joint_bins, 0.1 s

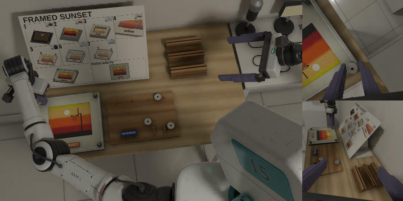R joints 81 43 -77 97 112 -47 146, 531 -1 1066, 19 82 -54, 98 -22 0, 128. L joints 47 58 -25 46 -123 93 139, 453 643 845, 0 0 -100, 27 96 0, 32. Torso joints 376. Base. Camera -64 210 2131, 38 2 -92, 5 -100 0

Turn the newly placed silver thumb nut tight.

128 128 128 128 128 128 128 254 128 128 128 128 128 128 132 63 128 128 128 128
